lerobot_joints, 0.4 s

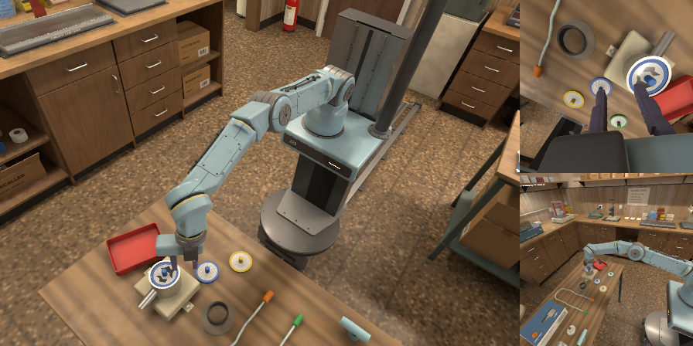R joints 2 71 17 35 -31 77 -61, 807 59 951, 15 14 -98, 71 -71 1, 36. Torso joints 580. Base. Camera 1064 380 1706, -58 -37 -72, -61 79 9
{"j1.pos": 1.9, "j2.pos": 71.3, "j3.pos": 16.9, "j4.pos": 35.0, "j5.pos": -30.9, "j6.pos": 77.1, "j7.pos": -61.3, "grip.pos": 50, "t1.pos": 580.4, "forward.pos": 0.0, "left.pos": 0.0, "turn_left.pos": 0.0}

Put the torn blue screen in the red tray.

{"j1.pos": 4.1, "j2.pos": 71.9, "j3.pos": 14.3, "j4.pos": 34.9, "j5.pos": -25.1, "j6.pos": 64.5, "j7.pos": -37.5, "grip.pos": 45, "t1.pos": 580.3, "forward.pos": 0.1, "left.pos": 0.1, "turn_left.pos": 0.0}
